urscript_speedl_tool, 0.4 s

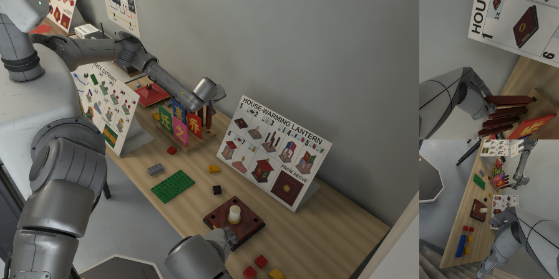R 53 698 348, 52 85 -4, -17 15 97, 104, tips 9 -10 133, 25 112 135, 7 113 135, -11 113 131. L 7 835 1173, -37 80 47, -78 1 -62, 5, tips 16 -36 134, 18 -65 136, 7 -48 68, -11 -46 61. Base. Camera 1031, 1 67 74, 100 -1 0

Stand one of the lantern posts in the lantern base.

speedl(in_tool([0.000, 0.001, -0.001, 0.00, 0.00, 0.00]), a=5) # right
rq_move(0) # right
set_thumb([0.000, 0.000, 0.000]) # right
set_index([0.000, 0.000, 0.000]) # right
set_middle([0.000, 0.000, 0.000]) # right
set_ring([0.000, 0.000, 0.000]) # right
speedl(in_tool([0.017, 0.075, -0.194, 0.31, -0.01, 0.42]), a=5) # left
rq_move(255) # left
set_thumb([0.003, -0.001, 0.001]) # left
set_index([0.000, 0.000, 0.000]) # left
set_middle([0.000, 0.000, 0.000]) # left
set_ring([0.000, 0.000, 0.000]) # left
set_base([0.000, 0.000, 0.000])
